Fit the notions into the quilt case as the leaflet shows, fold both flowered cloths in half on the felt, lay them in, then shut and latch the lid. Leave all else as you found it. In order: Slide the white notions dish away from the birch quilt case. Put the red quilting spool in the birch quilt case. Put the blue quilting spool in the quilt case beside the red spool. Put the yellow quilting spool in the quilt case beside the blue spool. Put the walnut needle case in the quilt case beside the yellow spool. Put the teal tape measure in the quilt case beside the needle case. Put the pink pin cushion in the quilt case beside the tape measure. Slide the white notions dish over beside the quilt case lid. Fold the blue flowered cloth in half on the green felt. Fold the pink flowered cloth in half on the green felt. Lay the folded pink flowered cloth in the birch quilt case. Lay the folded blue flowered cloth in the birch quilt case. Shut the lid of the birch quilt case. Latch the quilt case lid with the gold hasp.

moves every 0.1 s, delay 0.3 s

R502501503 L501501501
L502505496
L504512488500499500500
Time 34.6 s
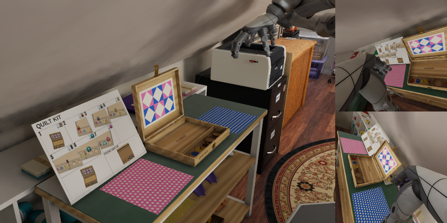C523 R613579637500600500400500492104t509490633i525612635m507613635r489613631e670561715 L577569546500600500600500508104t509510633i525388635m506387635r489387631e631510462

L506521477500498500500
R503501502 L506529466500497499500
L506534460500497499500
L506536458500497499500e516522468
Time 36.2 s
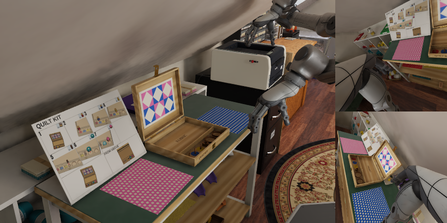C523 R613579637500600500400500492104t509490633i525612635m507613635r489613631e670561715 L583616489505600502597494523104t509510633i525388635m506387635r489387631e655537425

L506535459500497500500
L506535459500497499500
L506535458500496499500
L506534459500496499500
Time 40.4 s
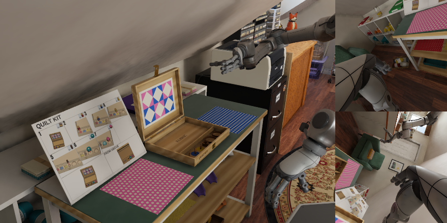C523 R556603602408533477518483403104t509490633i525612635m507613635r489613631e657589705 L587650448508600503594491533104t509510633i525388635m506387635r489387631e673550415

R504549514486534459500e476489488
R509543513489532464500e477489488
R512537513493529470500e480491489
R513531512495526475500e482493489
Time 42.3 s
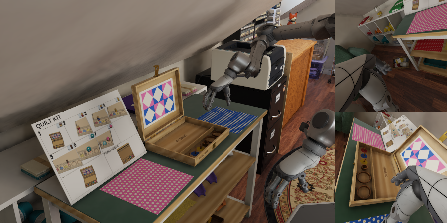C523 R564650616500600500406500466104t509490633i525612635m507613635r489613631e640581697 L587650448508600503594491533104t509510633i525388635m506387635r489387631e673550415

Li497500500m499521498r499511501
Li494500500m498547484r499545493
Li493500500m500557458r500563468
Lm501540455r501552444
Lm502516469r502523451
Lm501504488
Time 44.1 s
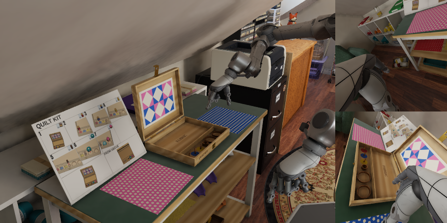C523 R564650616500600500406500466074t509490633i517611635m506548588r489543580e640581697 L588650448508600503594491533073t509510633i517389635m507453581r489457572e673550415

Re494501496 L501499501e497502501
Re494503497 Le499504501
R501500501e493504497 Le500506501
Re493505498 Le501507501
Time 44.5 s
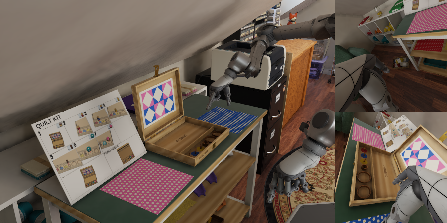C523 R564650616500600500406500466073t509490633i517611635m507547581r489544572e640581697 L588650448508600503594491533073t509510633i517389635m507453581r489457572e673550415

Re493506498 Le501507501
Re493507498 Le502509501
Re493507497 Le502510501
Re494508497 Le502510501
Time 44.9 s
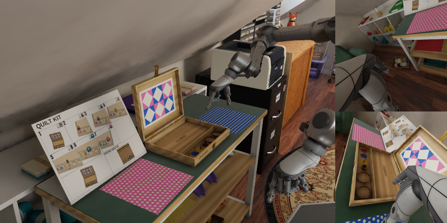C523 R564650616500600500406500466073t509490633i517611635m507547581r489543571e640583698 L587650448508600503594491533073t509510633i517389635m507453581r489457572e674552415

Re494507497 Le501510501
Re494507497 Le501510501
Re494507497 Le501510501
R501501502e494506497 L501501501e500508501
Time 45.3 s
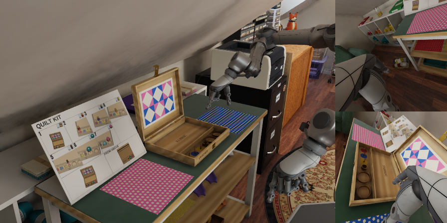C523 R564649616500600500406500466073t509490633i517611635m507547581r489543571e639586699 L587649448508600503594491533073t509510633i517389635m507453581r489457572e677555414

R501502501e494504496 Le498506501
Re494503495 Le497504501
hold
hold
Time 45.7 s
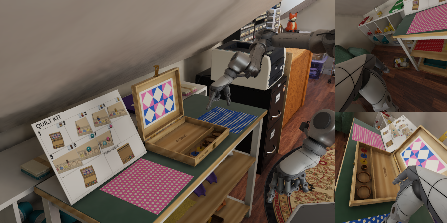C523 R564650616500600500406500466073t509490633i517611635m507547581r489543571e639589699 L587650448508600503594491533073t509510633i517389635m507453581r489457572e679559414

hold
B500500499
B504503492
B509507480
B515512467
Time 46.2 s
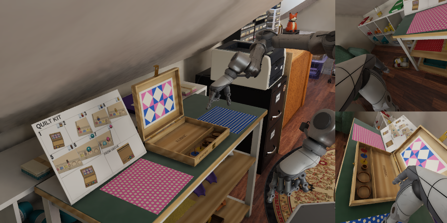C523 R564650616500600500406500466073t509490633i517611635m507547581r489543571e639589699 L587650448508600503594491533073t509510633i517389635m507453581r489457572e679560414

B521516455
B527520445
R503500505 B532523436
B535525429
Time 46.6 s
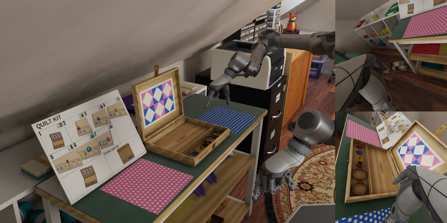C523 R563650622500600501404500472073t509490633i517611635m507547581r489543571e644589701 L575651453509600503596491527073t509510633i517389635m507453581r489457572e669560414

B537526423
B538526421
B538527420
B537526422
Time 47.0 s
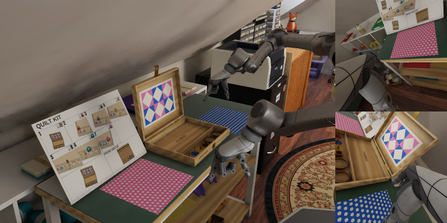C523 R565650642500600500400500491073t509490633i517611635m507547581r489543571e659589704 L544650474509600501599491508073t509510633i517389635m507453581r489457572e631559417

L503500501 B535525425
B532523431
B527520438
B521516449
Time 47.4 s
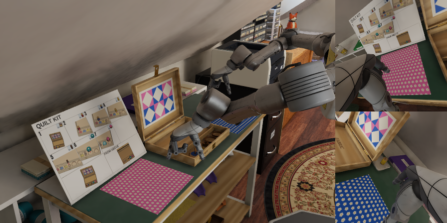C523 R571650665500600500401500514073t509490633i517611635m507547581r489543571e677588703 L512650505509600499598491485073t509510633i517389635m507453581r489457572e584559430

B517512459
B513509472
B508506485
hold
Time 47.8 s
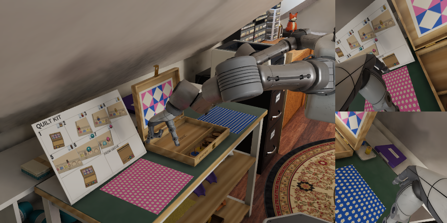C523 R579650680500600500405500531073t509490633i517611635m507547581r489543571e691588700 L495650532509600497594491469073t509510633i517389635m507453581r489457572e550559448

hold
hold
hold
hold
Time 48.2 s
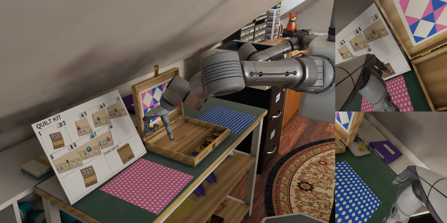C523 R582649683500600500406500535073t509490633i517611635m507547581r489543571e696588699 L491650540508600497593491465073t509510633i517389635m507453581r489457572e541559454

hold
hold
hold
hold
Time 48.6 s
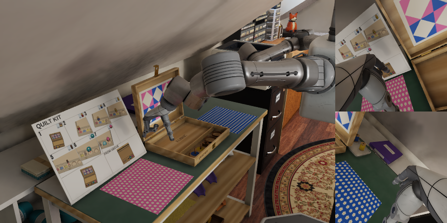C523 R582650684500600500406500535073t509490633i517611635m507547581r489543571e695588698 L491650540508600497593491465073t509510633i517389635m507453581r489457572e540559454

hold
R492503496499501501500t501504501i500498501 L500502490500497502500
R481506491498503502500t501507501i499495501 L498504478501494503500
R468508486496505502500t501509500i499492500 L495506464501491504500
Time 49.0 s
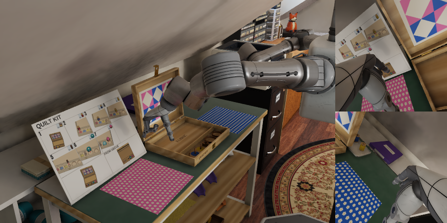C523 R582650683500600500406500535073t509490633i517611635m507547581r489543571e695588698 L491650539508600497593491465073t509510633i517389635m507453581r489457572e540559454

R460510483495507503500t502510500i500491500 L493507458501489505500
R455512482495508503500t501510500i500490500 L495507463501490505500
R455514482495508504500t502510500i500490500 L497505474501493503500
R455513482495508504500t502511500i500490500e442525482 L500502487500496502500
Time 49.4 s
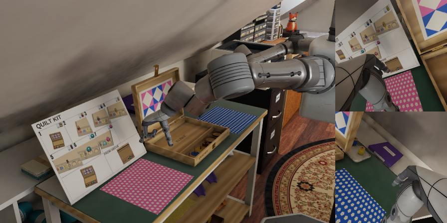C523 R571652679498600496408500539060t510499634i516603636m507547581r489543571e687593698 L489651529504600499597496474073t509510633i517389635m507453581r489457572e544559449

R455513481495507504500t502510500i500490500e443522479
R454512481495507504500t500508500i500492500m500500499r500500499e444522475 L502500500500500500500
R455513481495508504500t500499500i500500499r501500500e445522472
R454512481495508504500t500499500i500499500
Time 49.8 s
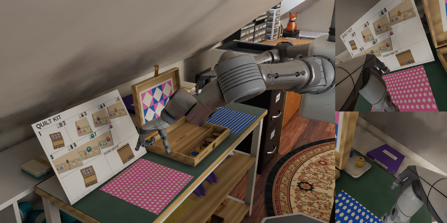C523 R551657672493599489413499550041t512512634i516590636m507547581r489543571e668604694 L487653519500600500599500483073t509510633i517389635m507453581r489457572e549559443

R455512481495508504500t500503500i501493500
R456512481495508504500t501517498i502480497m500500497r499500497
R458512482496507504500t500499500i500501500m500500501r499500500
R467509486497506504500t499497500m500500501
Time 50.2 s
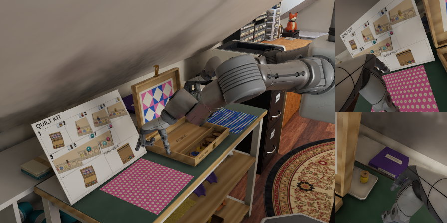C523 R530662663487597482419500559036t513515634i516586635m507547580r490543571e650611686 L487653519500600500599500483073t509510633i517389635m507453581r489457572e549559443

R478506490497505503500m500500502
R490503496t500498500
R498501499
hold
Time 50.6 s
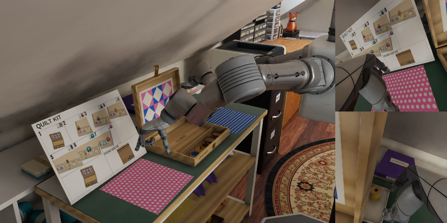C523 R514666657481596478425501566031t513518634i517583635m507547580r489543571e635617674 L487653519500600500599500483073t509510633i517389635m507453581r489457572e549559443

hold
R500509500500497501500e487499489
R498518499500495501500
R498525500500496500500
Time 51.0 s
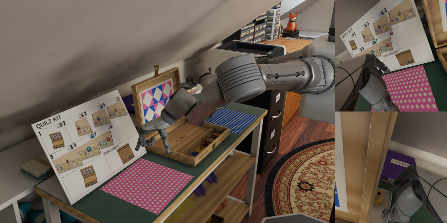C523 R512666656480595477426500567033t513517634i516584636m507547580r489543571e632618672 L487653519500600500599500483073t509510633i517389635m507453581r489457572e549559443

R501527501500498500500
R507519507502499499500
R513508515504500498500
R518501524506500495500
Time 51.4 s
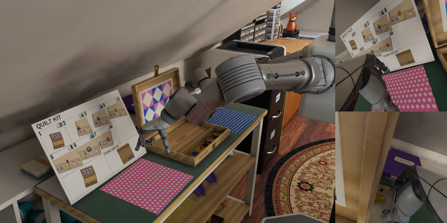C523 R510674656481595476423500563033t513517634i516584636m507547580r489543571e632619670 L487653519500600500599500483073t509510633i517389635m507453581r489457572e549559443

R522500530509500493500e495487504
R524500535511500491500e495484505
R525500536512499491500e495486504
R526500536510499492500e498489504
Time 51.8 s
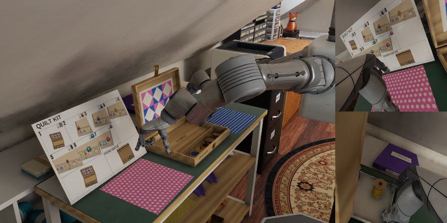C523 R516678663486597482422500563033t513517634i517584636m507547580r489543571e634620671 L487653519500600500599500483073t509510633i517389635m507453581r489457572e549559443

R527500537508500494500e501491505
R527500538504500496500
R528500539
R528500539
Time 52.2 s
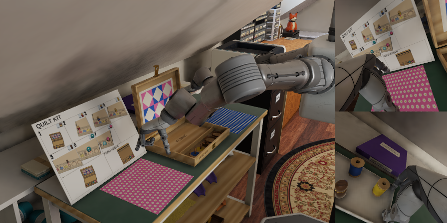C523 R526678679497600498422499562033t513517634i516584636m507547580r489543571e638614678 L487653519500600500599500483073t509510633i517389635m507453581r489457572e549559443

R529501540
R528501540e511495507
R528501539e510494507
R528501539e509494506
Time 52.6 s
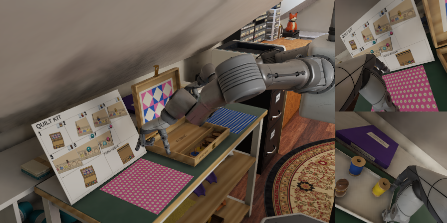C523 R538677695500600500422500562033t513517634i516584636m507547580r489543571e648612685 L487653519500600500599500483073t509510633i517389635m507453581r489457572e549559443

R528501539e509496504
R527500538e505496503
R525501534e503496502
R519501526
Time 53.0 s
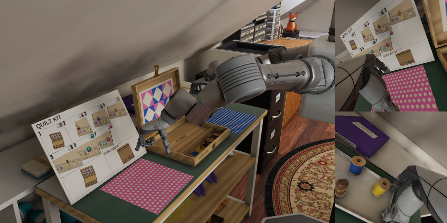C523 R549678711500600500422500562033t513517634i516584636m507547580r489543571e659609690 L487653519500600500598500483073t509510633i517389635m507453581r489457572e549559443

R513499517
R506492506
R500482496
R499469490500499500500
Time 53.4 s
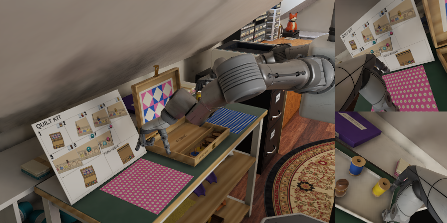C523 R558678724500600499422500562033t513517634i516584636m507547580r489543571e667606693 L487653519500600500599500483073t509510633i517389635m507453581r489457572e549559443

R502460489500497500500
R506461487500491500500
R509467485500486500500e499476505
R509473485500483500500e498477504
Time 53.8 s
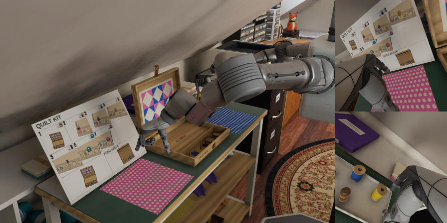C523 R558668723500600500421500561033t513517634i516584636m507547580r489543571e669602695 L487653519500600500599500483073t509510633i517389635m507453581r489457572e549559443

R508476486500484500500e496482502
R506481489499487500500e494489500
R505488493499491500500
R504495496499495500500
